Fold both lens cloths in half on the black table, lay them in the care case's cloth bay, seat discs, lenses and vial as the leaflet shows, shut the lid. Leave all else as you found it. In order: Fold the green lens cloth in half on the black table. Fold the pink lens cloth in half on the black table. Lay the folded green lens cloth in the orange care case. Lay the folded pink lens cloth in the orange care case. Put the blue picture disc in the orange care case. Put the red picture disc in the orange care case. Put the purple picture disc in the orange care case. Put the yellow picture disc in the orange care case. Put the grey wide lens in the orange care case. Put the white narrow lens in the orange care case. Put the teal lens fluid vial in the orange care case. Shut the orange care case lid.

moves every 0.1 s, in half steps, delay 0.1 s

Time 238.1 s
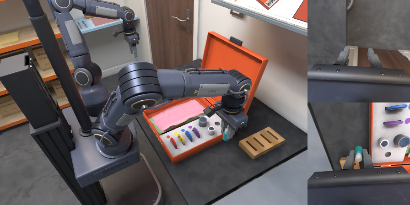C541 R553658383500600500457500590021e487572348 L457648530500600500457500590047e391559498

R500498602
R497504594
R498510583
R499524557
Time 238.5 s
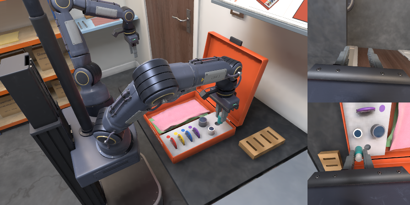C541 R553659403500600500457500590021e496576355 L457648530500600500457500590047e391559498

R499536530e530520508
R497540512
R499534502
R500518500
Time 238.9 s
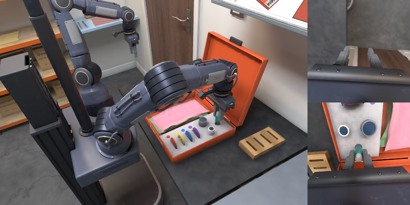C541 R553667407500600500457500590021e501579356 L457648530500600500457500590047e391559498

hold
hold
hold
R496504498
R497510496500502500500
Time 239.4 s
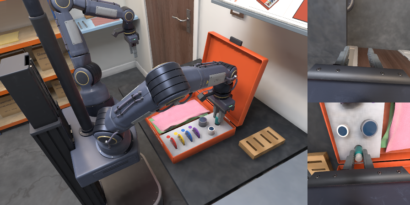C541 R553668407500600500457500590021e502579356 L457648530500600500457500590047e391559498

R499516497
R498518499
R498520499
R498520499
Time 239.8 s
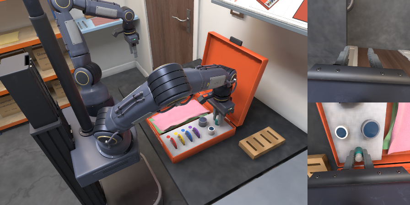C541 R553672407500600500458500591021e503580356 L457648530500600500457500590047e391559498

hold
R498502499
hold
hold
R498500499500500500516
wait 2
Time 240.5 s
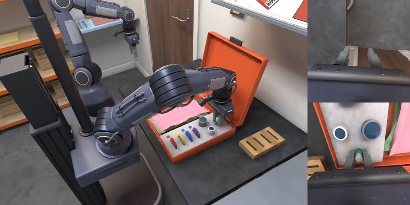C541 R553674407500600500458500591021e504581356 L457648530500600500457500590047e391559498

hold
R498500499
hold
R498490499
R498472499
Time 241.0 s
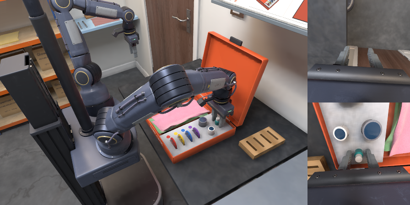C541 R553674407500600500458500591037e504581356 L457648530500600500457500590047e391559498

R497462501
R497462501
R500472500
R500486500
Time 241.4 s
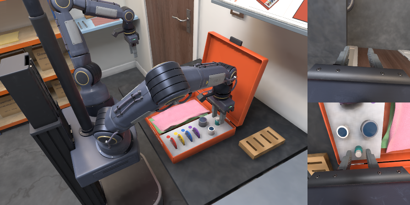C541 R553667407500600500458500591037e501578356 L457648530500600500457500590047e391559498

R498496499
hold
hold
R500482504503500495540
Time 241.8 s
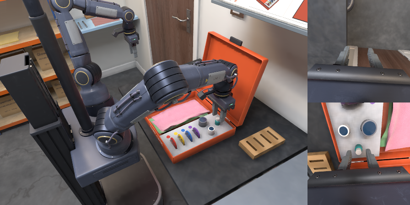C541 R553666407500600500458500591037e500578356 L457648530500600500457500590047e391559498

R501460512506500487540
R501434521510500478540
R504414529513500473540e445464489
R505402531515500469539e440464491
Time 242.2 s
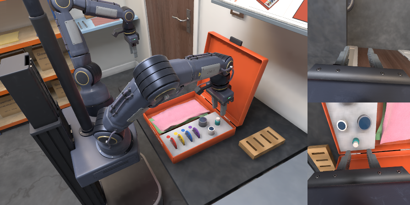C541 R554653412515599507458500591055e492572355 L457648530500600500457500590047e391559498

R505398531515500469500e436466496
R505396531515498469500e436468498
R504394533516498468500e438472499
R505396531516500468500
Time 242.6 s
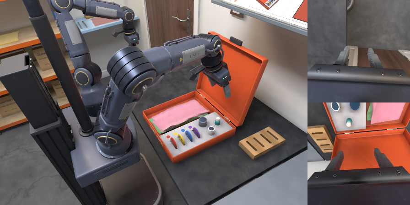C541 R555631419537591517457500590080e478565355 L457648530500600500457500590047e391559498

R505398531515500469500
R505396531515500469500
R503394530516500468500
R503394530516500468500
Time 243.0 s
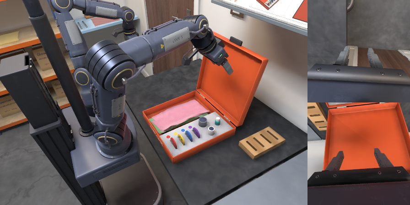C541 R557608425557577527457500590080e467561355 L457648530500600500457500590047e391559498

R505398531515500469500
R513410533514500471500
R519426534513500473500
R524466525508500484500
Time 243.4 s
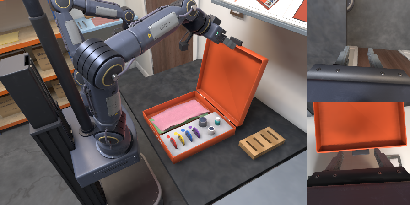C541 R559590432571562533457500590080e463560355 L457648530500600500457500590047e391559498

R524496518503498493500
R516506508
R504502502501500498500
hold
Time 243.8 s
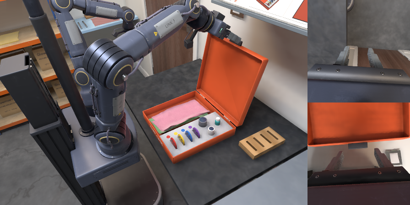C541 R563589435574558535457500590080e468561356 L457648530500600500457500590047e391559498

hold
R510506503
R521514508
R528520511
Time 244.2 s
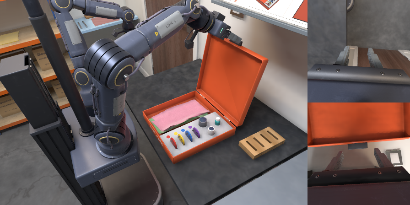C541 R565590436574557535457500590080e471562356 L457648530500600500457500590047e391559498

R530522512
R526518510
R519512507
R510506503
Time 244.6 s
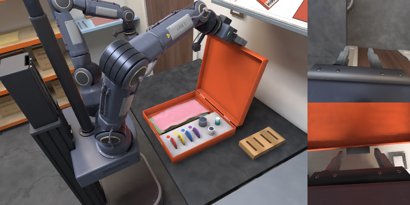C541 R571595439574558535457500590080e478564358 L457648530500600500457500590047e391559498

hold
hold
R498500499502502501495
hold
R498498499500500500500
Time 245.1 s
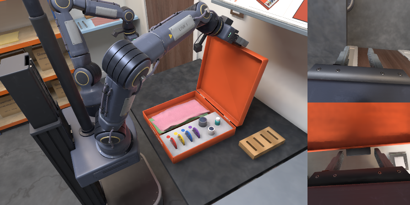C541 R572595439574557535458500591080e478564358 L457648530500600500457500590047e391559498

R498498499500498500495
hold
R498498499501500498495
hold
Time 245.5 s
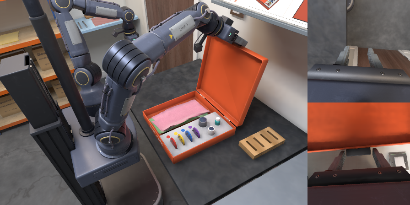C541 R572595439574557535457500590066e478564358 L457648530500600500457500590047e391559498

R496498498500500500495
hold
R498498499500500500495
hold
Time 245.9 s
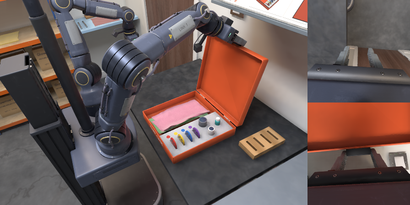C541 R572595439574557535457500590060e478564358 L457648530500600500457500590047e391559498

R498498499500500500495
R495498497
R479496492498500504500
R459492483496502509500
R433492472494502517500
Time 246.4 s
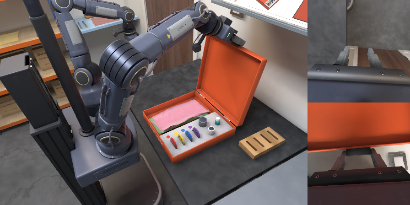C541 R568594437573559534457500590060e475563357 L457648530500600500457500590047e391559498

R416492462491502522500
R406498459491500524500
R403504458490502526500
R405512458490500526500
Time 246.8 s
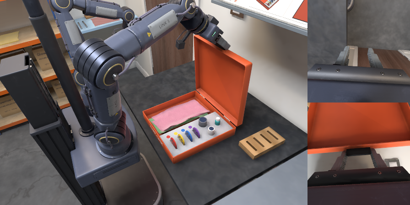C541 R550594429562573529457500590060e459559355 L457648530500600500457500590047e391559498

R403520458490502526500e419490503
R405528458490502526500
R404536460490502526500
R409542463490502526500
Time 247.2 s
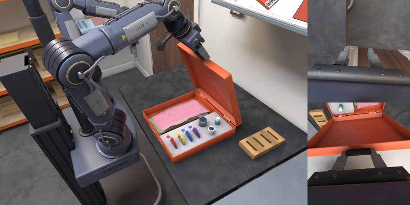C541 R533598420551583524457500590060e446558356 L457648530500600500457500590047e392559498

R409546463489500528500
R411550464489500528500
R415552465490500526500
R418560467490500526500
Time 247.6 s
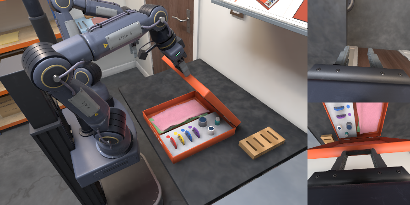C541 R515608412535592517458500591060e433559356 L457648530500600500457500590047e391559498

R422566469489500528500
R427574472489500528500
R437576474489500528500
R441582476490500526500
